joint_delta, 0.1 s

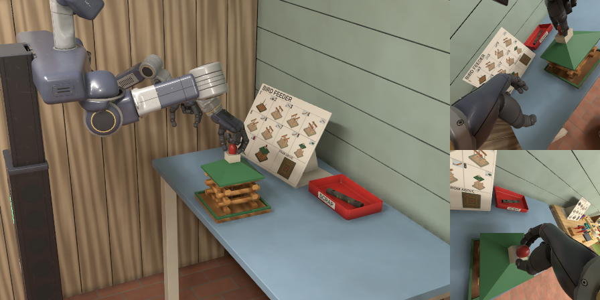R joints 14 105 -110 90 71 -85 115, 532 -80 215, 0 -1 -100, 80 -60 0, 34, tips 15 22 125, 24 71 125, 6 72 126, -10 40 66, -22 39 59. L joints 56 58 -71 119 50 -87 27, 456 163 226, 0 0 -100, -94 35 0, 60, tips 15 -9 124, 24 -84 126, 6 -85 126, -10 -40 66, -21 -39 59. Torso joints 601. Base. Camera -254 -1771 1021, 38 84 -40, 91 -41 1

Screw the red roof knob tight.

R599515505584443674297501t500500500m500500500r500500500l500500499 L501499498499498501499500t500501500i500500500m500499500r500500500l500500500 T501 B500500500
